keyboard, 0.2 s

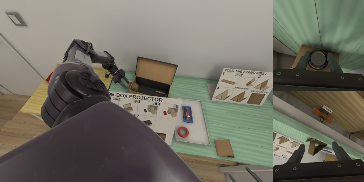R 507 703 5, -6 54 84, -86 40 -32, 76. L -72 694 557, 62 70 -35, 32 18 93, 49. Base. Head 54 54. Camera 1498, 0 81 59, 100 0 0

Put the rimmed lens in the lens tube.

L> a1 z10
